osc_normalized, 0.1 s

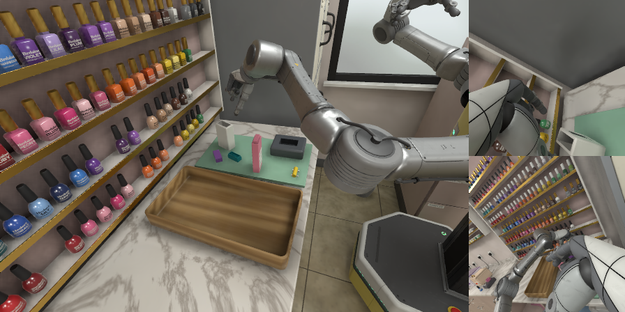R 332 14 437, -17 90 -40, 98 18 -1, 104, tips 9 -10 133, 25 112 135, 7 113 135, -11 113 131. L 802 227 202, 37 13 -92, -66 74 -16, 48, tips 11 -7 134, 16 -96 136, 7 -47 81, -11 -44 72. Base. Camera 411 856 534, 44 -67 -60, -86 -50 -9

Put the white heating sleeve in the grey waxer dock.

[0.000, 0.000, 0.000, 0.000, 0.000, 0.000, -1.00, 0.000, 0.000, 0.000, 0.000, 0.000, 0.000, 0.000, 0.000, 0.000, 0.000, 0.000, 0.000, 0.043, -0.006, -0.037, -0.028, -0.025, 0.173, 0.06, 0.000, 0.000, 0.000, 0.000, 0.000, 0.000, 0.000, 0.000, 0.000, 0.000, 0.000, 0.000, 0.000, 0.000, 0.000]
